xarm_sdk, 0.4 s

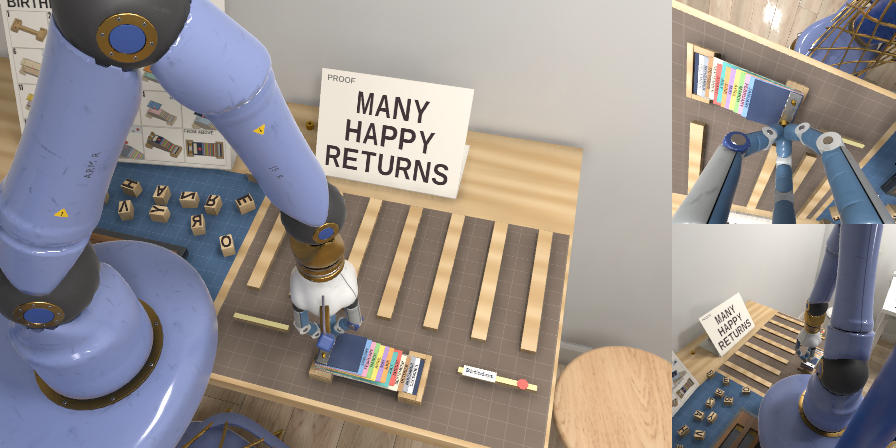R 291 -177 73, -1 0 -100, -17 99 0, 0, tips 0 -8 147, 7 4 146, -7 4 146. Base. Camera -47 -514 896, 46 42 -78, 60 -80 -7
arm.set_servo_cartesian([290.7, -177.2, 73.3, 179.8, -0.3, -170.3])
arm.set_gripper_position(2)
arm.move_thumb(0.0, -8.4, 146.7)
arm.move_index(7.3, 3.9, 146.4)
arm.move_middle(-6.8, 4.0, 146.0)
base.move(0.0, 0.0, 0.0)

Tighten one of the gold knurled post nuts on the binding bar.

arm.set_servo_cartesian([290.2, -177.4, 67.3, 179.7, -0.2, -168.4])
arm.set_gripper_position(0)
arm.move_thumb(0.0, -5.4, 145.3)
arm.move_index(1.8, 1.8, 143.7)
arm.move_middle(-2.2, 1.8, 143.7)
